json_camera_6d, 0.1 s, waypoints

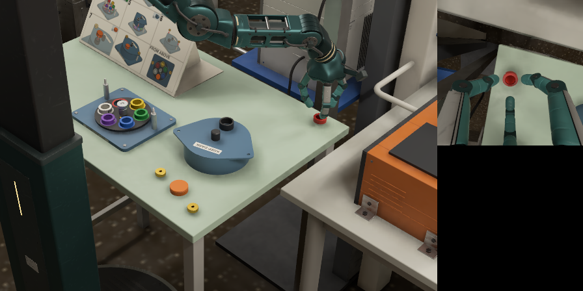R 262 -100 1847, -1 79 61, -87 30 -40, 47, tips 0 -31 152, 28 16 153, -27 16 152. Base. Camera 1979, 1 -79 -61
{"arm": {"position": [0.262, -0.100, 1.847], "rotation": [0.496, 0.536, -0.684, -0.868, 0.296, -0.398], "gripper": 0.047, "thumb": [0.000, -0.031, 0.152], "index": [0.028, 0.016, 0.153], "middle": [-0.027, 0.016, 0.152]}, "base": [0.000, 0.000, 0.000]}

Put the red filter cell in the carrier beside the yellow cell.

{"arm": {"position": [0.261, -0.085, 1.859], "rotation": [0.496, 0.535, -0.684, -0.868, 0.296, -0.399], "gripper": 0.047, "thumb": [0.000, -0.031, 0.152], "index": [0.028, 0.016, 0.152], "middle": [-0.027, 0.016, 0.152]}, "base": [0.000, 0.000, 0.000]}
